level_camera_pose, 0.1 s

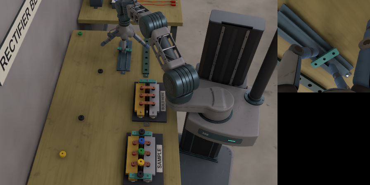R -63 1088 1304, 0 100 0, 7 0 100, 44, tips 0 -31 157, 124 0 138, 0 32 157, -124 0 138. Base. Camera 1122, 1 75 67, 100 -1 0
R484772576500600500507500600044t500500500i500500500m500500500r500500500 B500500500

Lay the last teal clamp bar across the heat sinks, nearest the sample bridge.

R484773576500600500507500600035t500505500m500495500
